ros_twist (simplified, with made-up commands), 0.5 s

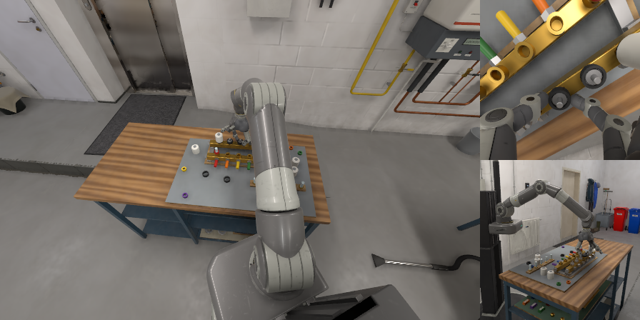R 723 -169 99, 1 1 -100, 93 38 1, 32, tips 0 -30 176, 30 124 157, 0 26 178, -30 124 157. Base. Head -22 51. Camera 10 127 861, 59 -24 -77, -38 -92 0

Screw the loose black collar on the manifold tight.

twist: {linear: {x: -0.001, y: -0.001, z: 0.001}, angular: {x: 0.00, y: 0.01, z: -1.93}}
gripper: {position: 0.015}
thumb: {thumb_x: 0.000, thumb_y: 0.016, thumb_z: -0.005}
index: {index_x: 0.000, index_y: -0.028, index_z: 0.021}
middle: {middle_x: 0.000, middle_y: -0.022, middle_z: -0.007}
ring: {ring_x: 0.000, ring_y: -0.026, ring_z: 0.019}
cmd_vel: {linear: {x: 0.000, y: 0.000}, angular: {z: 0.000}}
head: {pan: 0.00, tilt: 0.00}
